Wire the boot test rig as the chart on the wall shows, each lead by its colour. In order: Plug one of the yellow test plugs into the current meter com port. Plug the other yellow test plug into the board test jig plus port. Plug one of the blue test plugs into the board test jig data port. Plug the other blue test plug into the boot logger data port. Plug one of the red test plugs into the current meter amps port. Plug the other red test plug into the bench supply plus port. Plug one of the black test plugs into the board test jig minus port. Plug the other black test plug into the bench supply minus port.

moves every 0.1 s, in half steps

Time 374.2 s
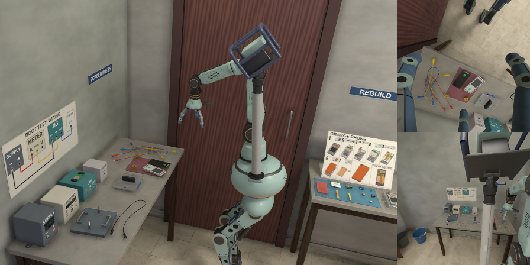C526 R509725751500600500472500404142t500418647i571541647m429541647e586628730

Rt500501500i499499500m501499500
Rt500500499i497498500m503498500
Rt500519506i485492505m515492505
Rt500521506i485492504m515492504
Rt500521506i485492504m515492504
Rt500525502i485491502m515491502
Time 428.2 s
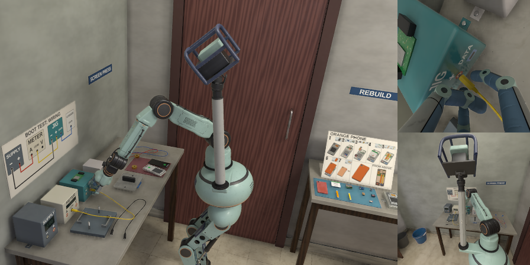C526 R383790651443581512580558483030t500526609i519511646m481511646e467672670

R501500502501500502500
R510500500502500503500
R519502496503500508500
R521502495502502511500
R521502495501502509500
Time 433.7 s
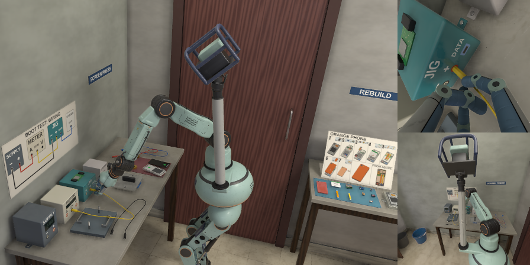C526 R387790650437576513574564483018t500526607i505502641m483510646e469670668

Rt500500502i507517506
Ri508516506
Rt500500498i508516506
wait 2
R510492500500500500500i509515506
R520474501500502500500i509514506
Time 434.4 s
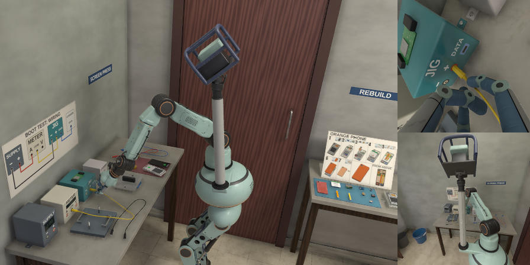C526 R389788650437576514574565483026t500526607i510514645m483510646e470669668

R532454512501504502500t500500501i513507505
R542444529501508502500i509498501
R541452564501514502500t500500502i505495500
R533468598500518500500t500500502i501494499
R523484615500520500500t500500502
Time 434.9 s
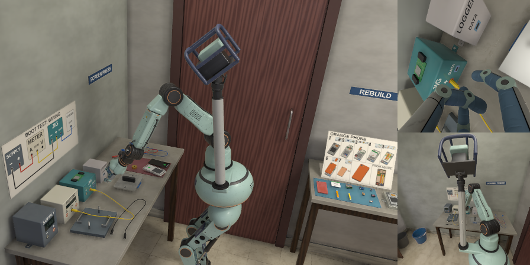C526 R398777663437575520572566476030t500526608i519513647m483510646e478657675

R518494621503520501500t500500503
R515500621503520501500
R515500621501520502500
R516500620501520502500
R516498620503520501500
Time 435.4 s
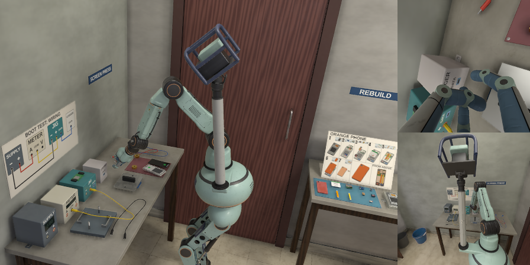C526 R403776701442574533564567462029t500526611i519511647m483510646e479653689

R515498618504520502500
R515500621504520502500
R515502621501520502500
R515502621501520502500
R516500620503520501500
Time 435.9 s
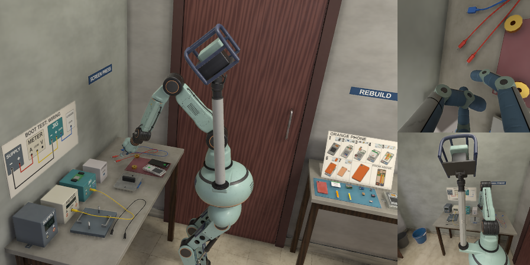C526 R407776735448573544555568452029t500526611i519511647m483510646e480652703

R515500621503520501500
R515502621503520501500
R515504621503520501500
R515502621504520502500
R515504621504520502500
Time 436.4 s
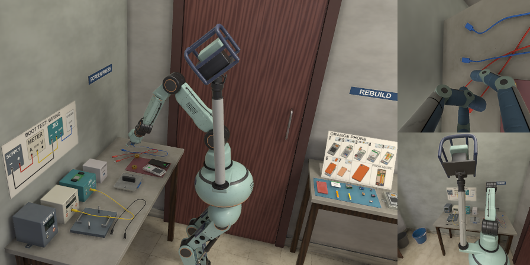C526 R411777769456572554545570444029t500526611i519511647m483510646e479656717

R513512617503518501500
R509522615503518501500
R500536599501516502500
R495548581501512502500
R492546552503506501500
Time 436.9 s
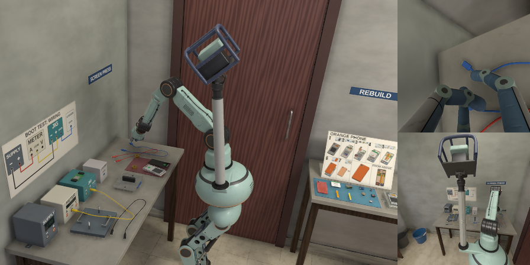C526 R412786796464571561536570439029t500526611i519511647m483510646e475667732

R491534523
R495516506
hold
R499500498
hold
hold
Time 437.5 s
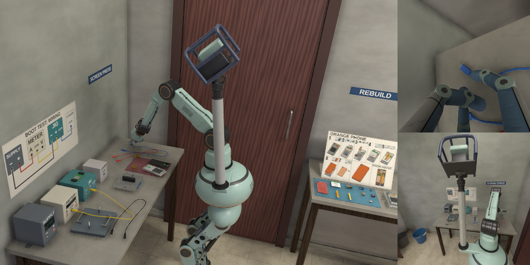C526 R411789798464570561536571440029t500526611i519511647m483510646e473671734

hold
Ri501501500m498502501
hold
hold
hold
Rm499500500
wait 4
R496506508
R488512518500496500500
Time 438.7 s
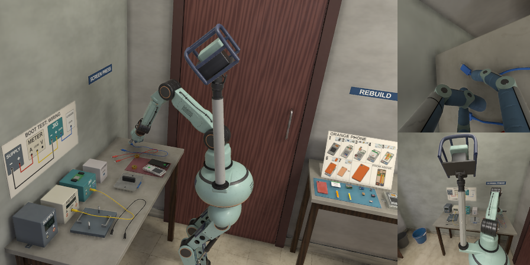C526 R411789798464570561536571440032t500526611i520512647m480511647e473672735

R480518528498492501500
R477522533498492501500
R482524527500492500500
R488526518500494500500
R493526507
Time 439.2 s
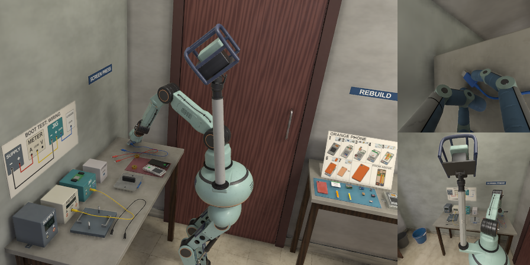C526 R406795805460571558540571442032t500526611i520512647m480511647e471679740

R497524502
R500514500
Rm499503501
Ri501507501m499507501
Ri502510502m499510502
Ri491502501m509502501
